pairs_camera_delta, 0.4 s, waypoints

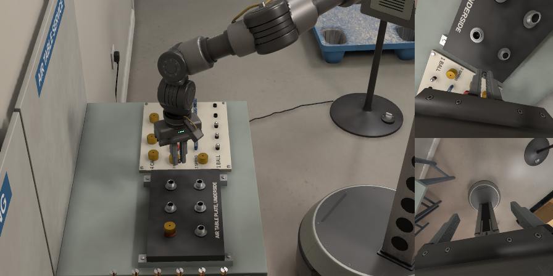R 422 -583 2080, -1 78 63, 60 -50 62, 110. L -73 53 1759, 0 78 63, -93 23 -28, 11. Camera 2088, 1 -78 -63

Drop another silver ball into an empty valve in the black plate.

R: position x=+0 y=+0 z=+0 rotation rx=+0.0 ry=+0.1 rz=+0.0 | L: position x=-19 y=+43 z=-34 rotation rx=-0.3 ry=-0.1 rz=+0.1 grip=-2
